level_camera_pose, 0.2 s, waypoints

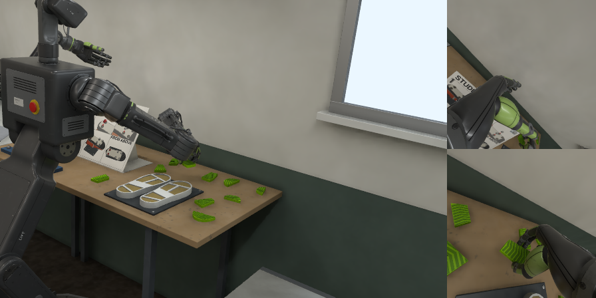R -92 664 1908, 1 100 0, 84 -1 54, 37, tips 15 20 124, 24 71 125, 6 73 125, -10 43 56, -22 42 51. L -498 282 2135, 98 16 -15, -7 -43 -90, 96, tips 15 12 123, 21 -106 124, 4 -106 125, -13 -107 122, -28 -104 102. Base. Camera 1545, 3 30 95, 100 -9 0
R477666727501600500584499554037t500500500i500500500m500500500r500500500l500500500 L375570784598516485493457410096t500500500i500500500m500500500r500500500l500500500 B500500500

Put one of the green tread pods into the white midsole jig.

R477665721500600501560499580022t501518496i499490498m500490497r500499500l501499501 L376570784598516485493457410096
